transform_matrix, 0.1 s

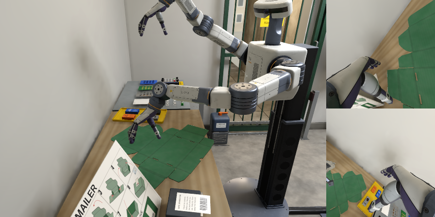R 650 -7 1412, 0 0 -100, 100 0 0, 96, tips 15 -12 123, 21 106 124, 4 106 125, -13 107 122, -28 104 102. L 714 287 1003, -9 32 -94, -99 6 12, 96, tips 15 12 123, 21 -106 124, 4 -106 125, -13 -107 122, -28 -104 102. Base. Camera 678 1128 1528, -5 -91 -42, -100 7 -3
right matrix: 0.001 1.000 -0.001 0.650 1.000 -0.001 0.000 -0.007 0.000 -0.001 -1.000 1.412; gripper: 0.096; thumb: 0.015 -0.012 0.123; index: 0.021 0.106 0.124; middle: 0.004 0.106 0.125; ring: -0.013 0.107 0.122; little: -0.028 0.104 0.102
left matrix: -0.094 -0.991 -0.090 0.714 -0.947 0.061 0.317 0.287 -0.309 0.115 -0.944 1.003; gripper: 0.096; thumb: 0.015 0.012 0.123; index: 0.021 -0.106 0.124; middle: 0.004 -0.106 0.125; ring: -0.013 -0.107 0.122; little: -0.028 -0.104 0.102
base: 0.000 0.000 0.000

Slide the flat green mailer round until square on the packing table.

right matrix: 0.010 0.999 -0.035 0.633 1.000 -0.010 -0.012 -0.010 -0.012 -0.035 -0.999 1.369
left matrix: -0.094 -0.991 -0.091 0.713 -0.947 0.061 0.316 0.288 -0.308 0.116 -0.944 0.994
